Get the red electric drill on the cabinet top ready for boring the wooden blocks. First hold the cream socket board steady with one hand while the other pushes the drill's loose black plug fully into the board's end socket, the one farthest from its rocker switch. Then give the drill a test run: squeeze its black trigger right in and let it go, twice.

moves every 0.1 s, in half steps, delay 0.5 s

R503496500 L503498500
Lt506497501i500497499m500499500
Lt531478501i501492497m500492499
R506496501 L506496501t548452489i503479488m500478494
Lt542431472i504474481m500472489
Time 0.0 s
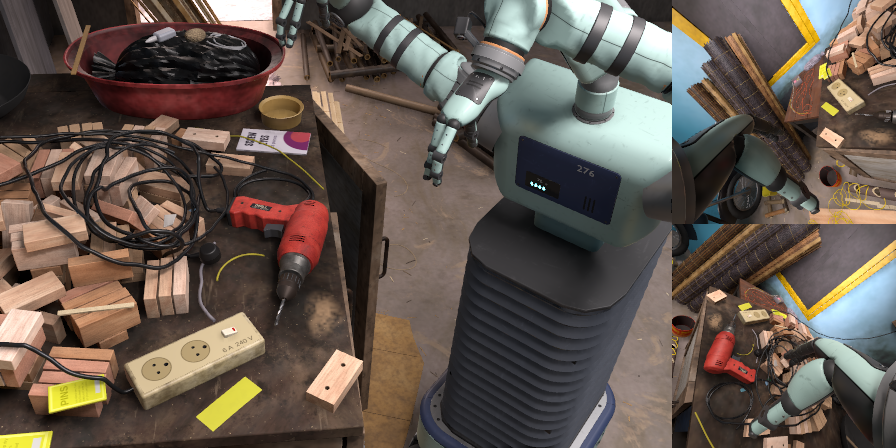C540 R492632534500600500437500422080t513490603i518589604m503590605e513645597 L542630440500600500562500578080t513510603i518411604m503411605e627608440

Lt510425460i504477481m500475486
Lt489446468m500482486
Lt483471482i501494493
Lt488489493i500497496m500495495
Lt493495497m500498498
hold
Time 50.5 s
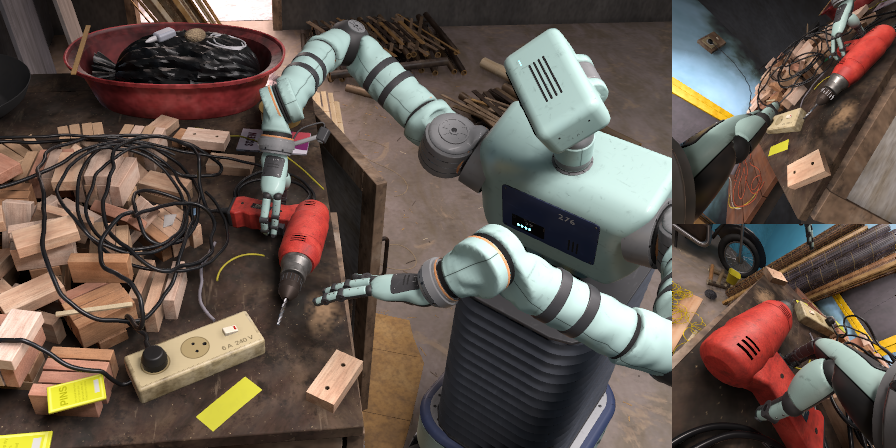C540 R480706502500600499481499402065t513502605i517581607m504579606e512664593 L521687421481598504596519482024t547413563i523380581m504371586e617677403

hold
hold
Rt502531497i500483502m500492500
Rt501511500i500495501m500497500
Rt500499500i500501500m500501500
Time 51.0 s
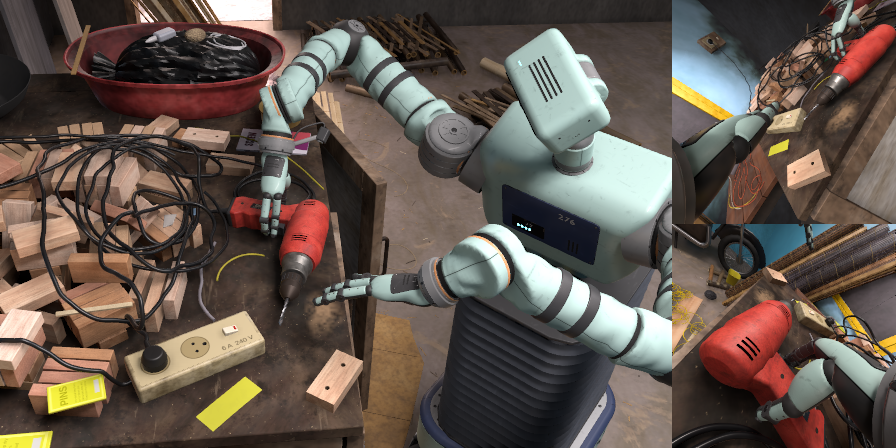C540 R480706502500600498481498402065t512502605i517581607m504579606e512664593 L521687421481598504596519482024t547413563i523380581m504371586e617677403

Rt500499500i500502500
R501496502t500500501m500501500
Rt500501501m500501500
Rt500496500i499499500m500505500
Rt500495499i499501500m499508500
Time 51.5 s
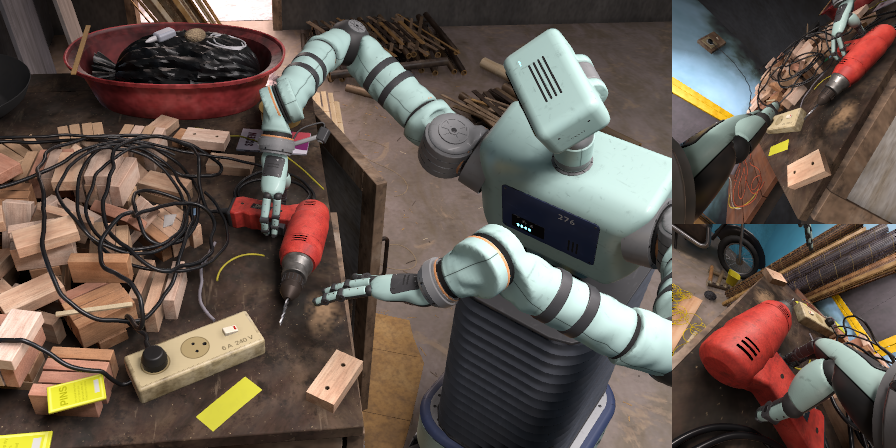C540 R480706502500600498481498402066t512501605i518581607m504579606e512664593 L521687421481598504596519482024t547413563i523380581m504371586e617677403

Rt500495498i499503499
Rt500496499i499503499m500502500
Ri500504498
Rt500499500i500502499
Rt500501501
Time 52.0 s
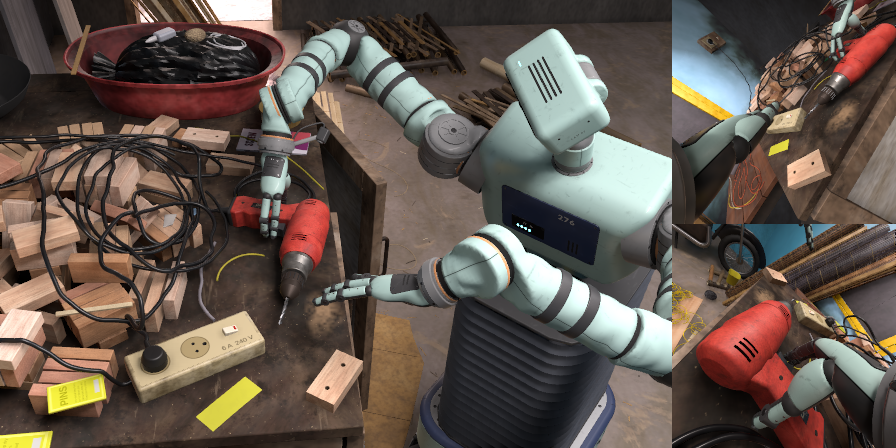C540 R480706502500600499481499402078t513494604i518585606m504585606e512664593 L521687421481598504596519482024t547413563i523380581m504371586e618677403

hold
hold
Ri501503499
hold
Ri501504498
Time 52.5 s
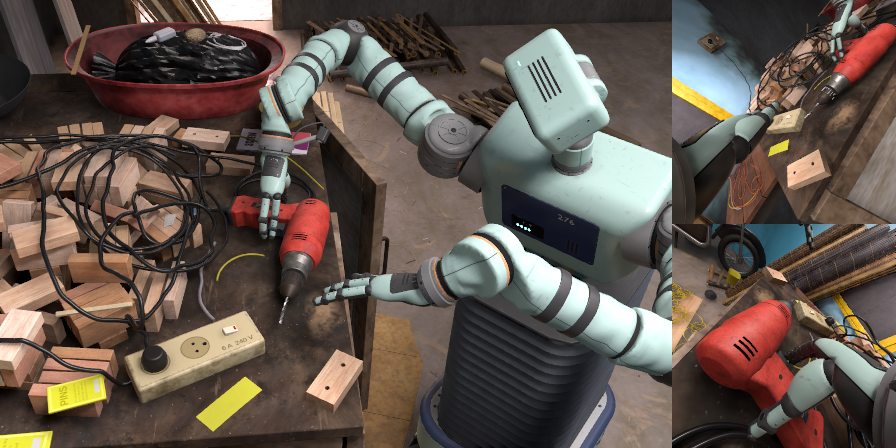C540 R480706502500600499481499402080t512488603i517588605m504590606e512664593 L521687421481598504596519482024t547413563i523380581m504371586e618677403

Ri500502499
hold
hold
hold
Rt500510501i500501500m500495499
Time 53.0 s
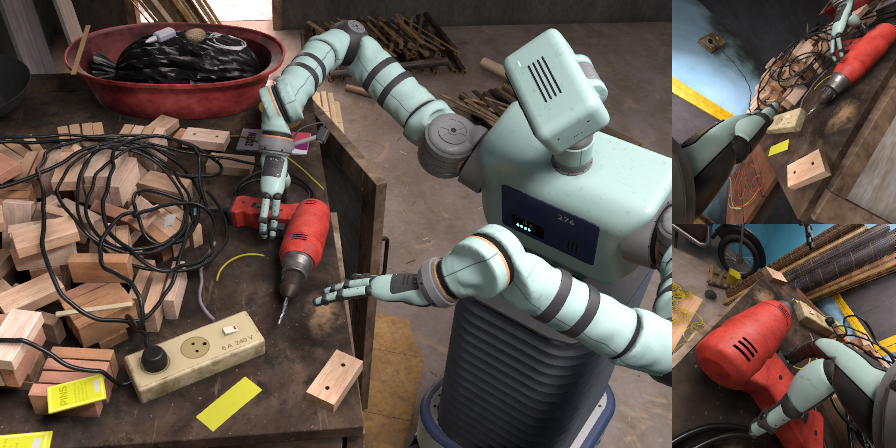C540 R480706502500600499481499402080t513489603i518587605m504590606e512664593 L521687421481598504596519482024t547413563i523380581m504371586e618677403

Rt500515501i500501500m500490499
Rt500516501i500501500m500489500
Rt500501500
Rt500513501i500491502m500495500
Rt501529499i499480504m500489501
Rt502545493i499472503m500484500
Rt503544492
Rt503543490i499476500m500485498
Rt503542490
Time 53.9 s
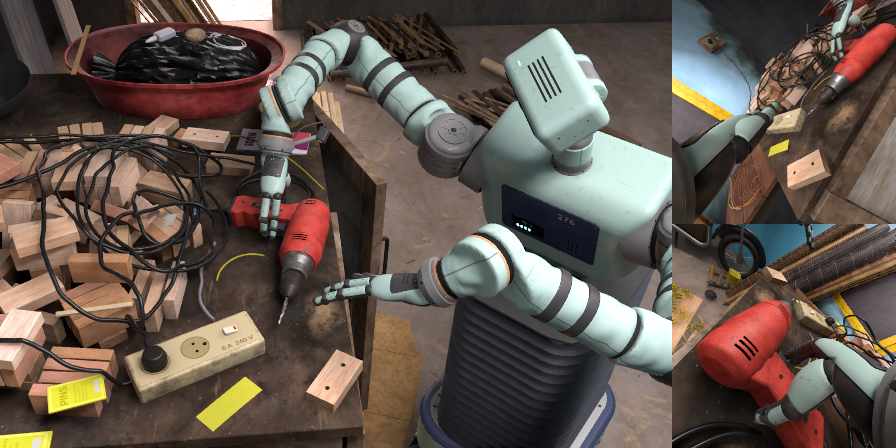C540 R480706502500600499481499402075t513499604i518588605m504584605e512664593 L521687421481598504596519482024t547413563i523380581m504371586e618677403

hold
hold
hold
hold
hold
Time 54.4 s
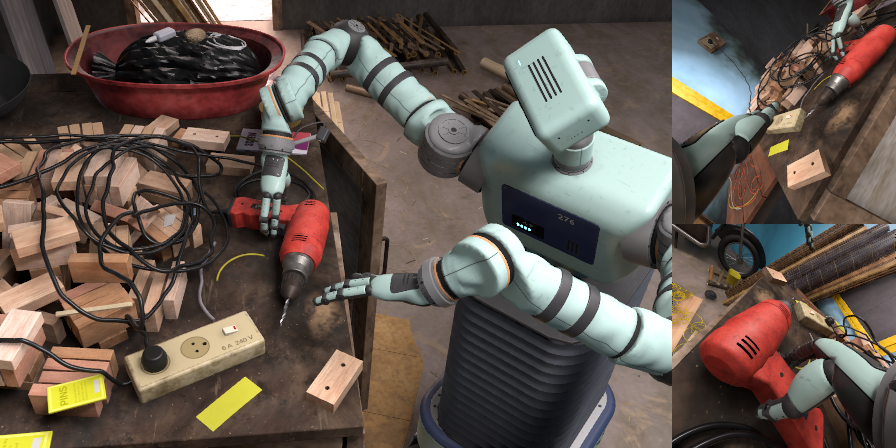C540 R480706502500600499481499402064t513504605i518580607m504580606e512664593 L521687421481598504596519482024t547413563i523380581m504371586e618677403

hold
hold
hold
Rt501530496i500483502m500488500
Rt500509500i500495501m500497500
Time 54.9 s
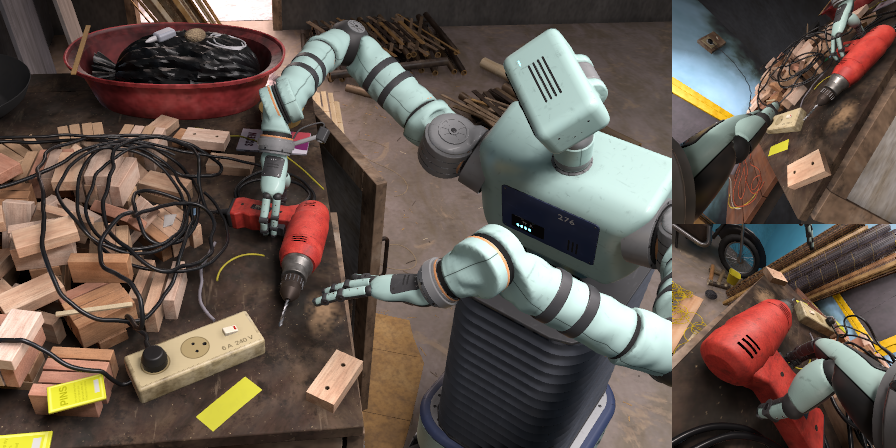C540 R480706502500600499481499402063t513504605i517580606m503581605e512664593 L521687421481598504596519482024t547413563i523380581m504371586e618677403

Rt500499500i500501500m500501500
Rt500499500m500501500
Rt500499500i500499500m500501500
Ri500498501
Rt500497499i500499500m500504500
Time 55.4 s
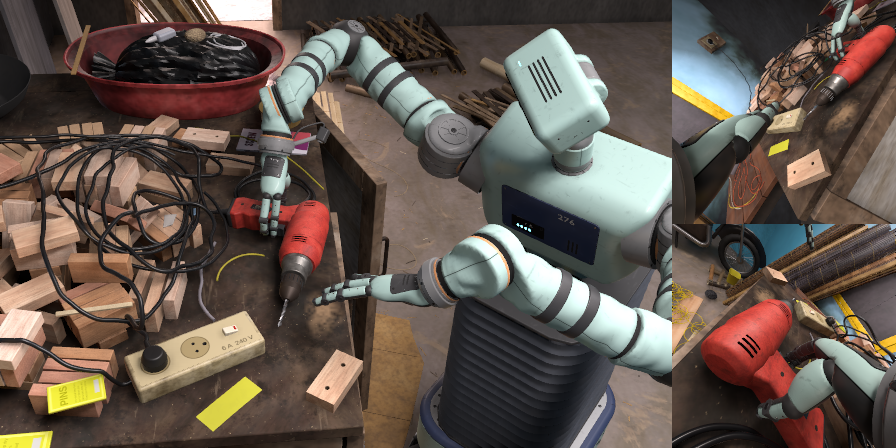C540 R480706502500600499481499402064t513504605i517581606m503581605e512664593 L521687421481598504596519482024t547413563i523380581m504371586e618677403

Rt499488498i500501500m500505500
Rt499486496i500501499m500505500
Rt499492498i500502499m500502500
Rt500499500
Rt500502501m500499500
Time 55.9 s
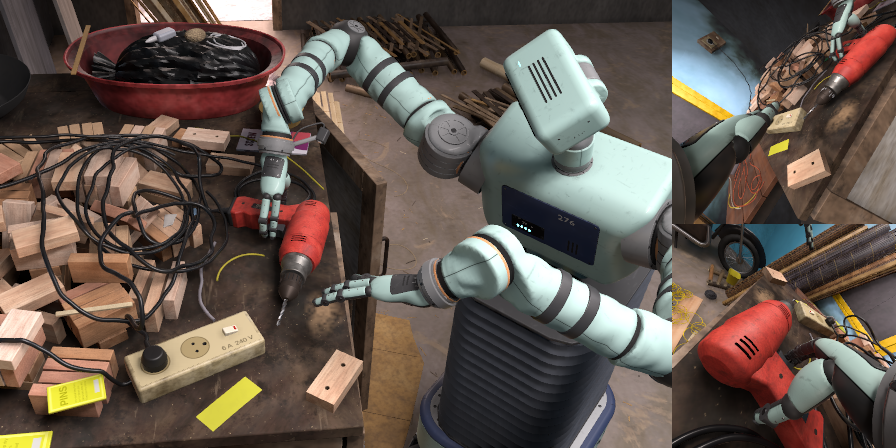C540 R480706502500600499481499402074t514499604i518586605m503586605e512664593 L521687420481598504596519482024t547413563i523380581m504371586e618677403

hold
Rt500502501
Ri500502499
hold
hold
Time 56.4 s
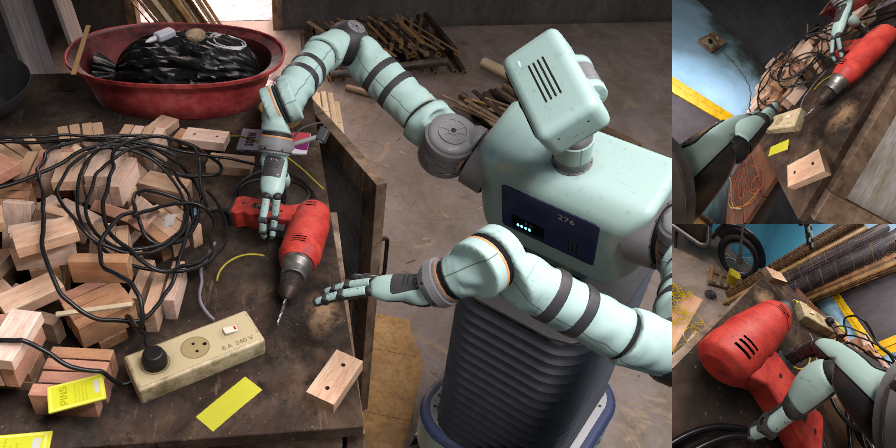C540 R480706502500600499481499402080t513487602i518588604m503591605e512664593 L521687420481598504596519482024t547413563i523380581m504371586e618677403

hold
hold
hold
Ri500502499
hold
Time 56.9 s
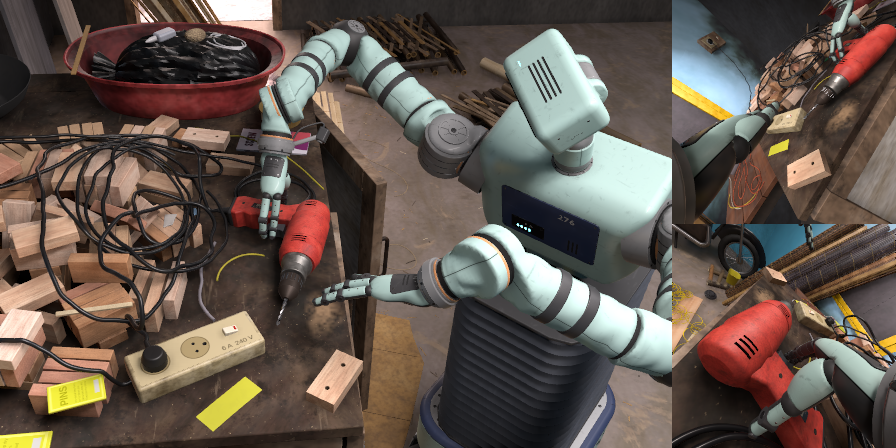C540 R480706502500600499481499402080t513489603i518588604m503590605e512664593 L521687421481598504596519482024t547413563i523380581m504371586e618677403

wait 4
R503496500i500503499
R503492500503500500500
R501484502
R503470500i500499500
R503458500
R504446502
R505434504503500500500
R509424506
R510420507
R510426510
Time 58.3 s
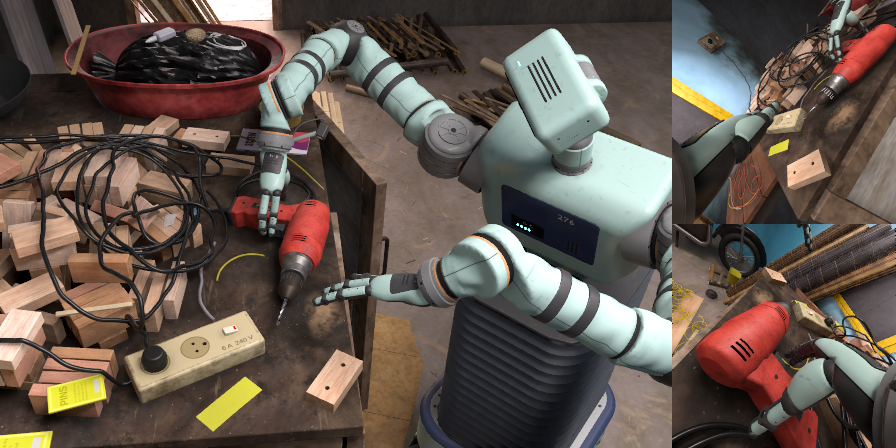C540 R479703502500600500481500402080t513489603i518591604m503590605e512664593 L520687421481598504596519482024t547413563i523380581m504371586e618677403

R510434510
R509452509
R506468505
hold
R503494500
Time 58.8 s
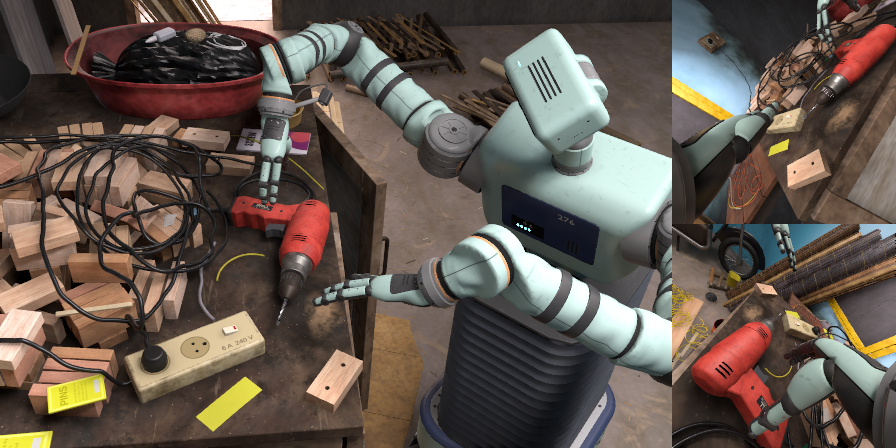C540 R481685503500600501481501402080t513489603i518589604m503590605e510663591 L521687421481598504596519482024t547413563i523380581m504371586e618677403

hold
hold
hold
hold
hold
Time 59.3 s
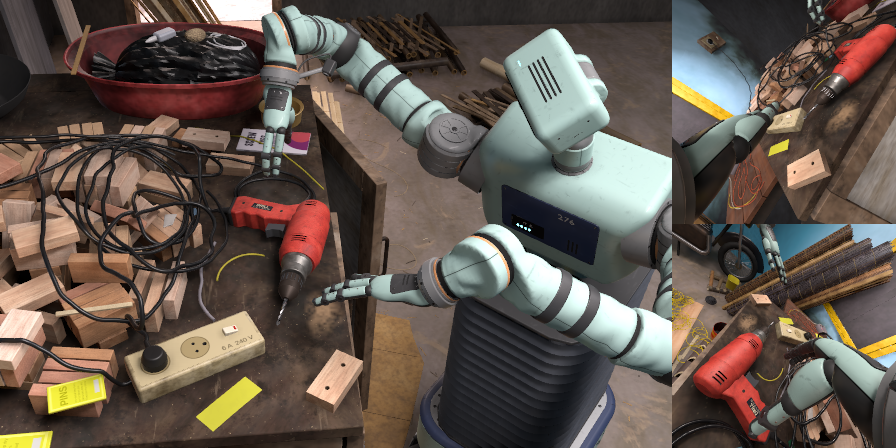C540 R482674505500600501481501402080t513489603i518589604m503590605e508663589 L521687421481598504596519482024t547413563i523380581m504371586e618677403

hold
hold
hold
hold
hold
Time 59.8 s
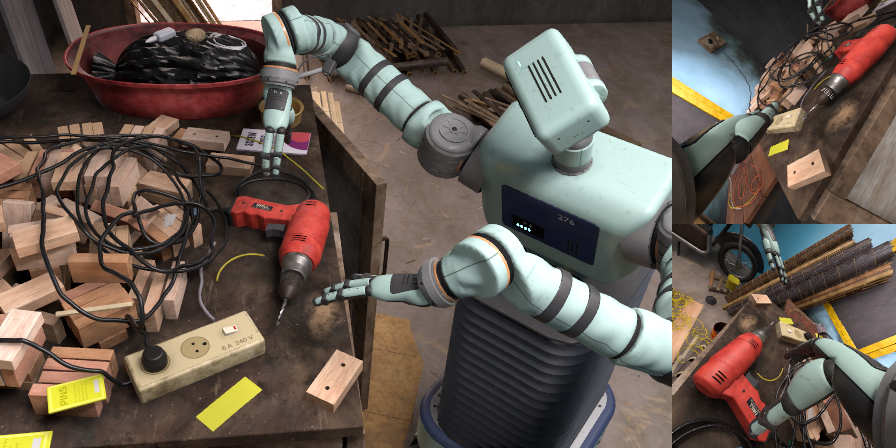C540 R482674505500600501481501402080t513489603i518589604m503590605e508663589 L521687421481598504596519482024t547413563i523380581m504371586e618677403

hold
hold
hold
hold
hold
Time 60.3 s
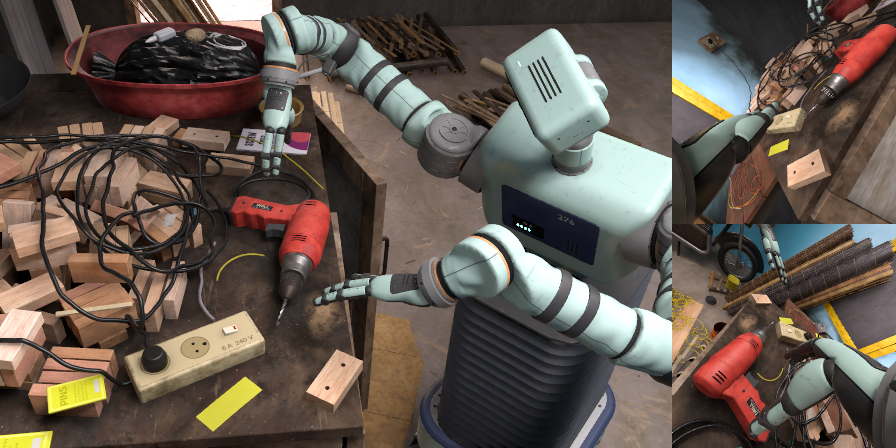C540 R482675505500600501481501402080t513489603i518589604m503590605e508663589 L521687421481598504596519482024t547413563i523380581m504371586e618677403

done
